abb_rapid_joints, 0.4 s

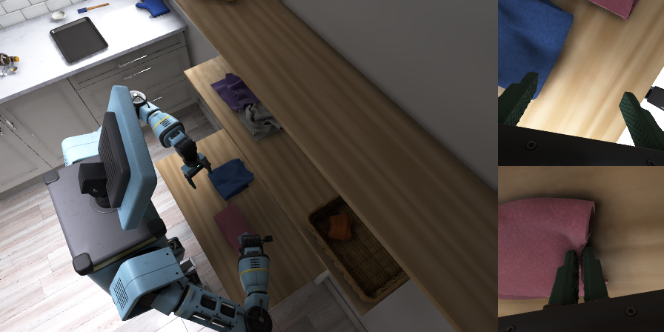R joints 62 52 -89 111 63 -62 61, 350 -206 819, 3 20 -98, 1 -98 -20, 7. L joints 77 51 -90 129 69 -71 4, 327 147 942, 7 -25 -96, -97 -26 -1, 90. Torso joints 517. Base. Camera 158 -553 2236, 26 43 -87, 85 -53 -1
T_ROB_R: MoveAbsJ [62.3,51.8,-89.5,110.9,63.0,-62.3,61.5], vmax, fine, tool0;
T_ROB_R: g_MoveTo 7.2;
T_ROB_L: MoveAbsJ [76.8,51.2,-89.7,128.7,68.5,-70.6,3.5], vmax, fine, tool0;
T_ROB_L: g_MoveTo 90.3;
Set_torso [516.8];
Set_base [0.0,0.0,0.0];

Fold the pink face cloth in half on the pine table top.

T_ROB_R: MoveAbsJ [63.2,52.0,-90.7,110.9,63.8,-60.4,61.4], vmax, fine, tool0;
T_ROB_R: g_MoveTo 2.2;
T_ROB_L: MoveAbsJ [76.9,51.2,-89.7,128.8,68.6,-70.7,3.6], vmax, fine, tool0;
Set_base [-0.1,-0.1,0.0];
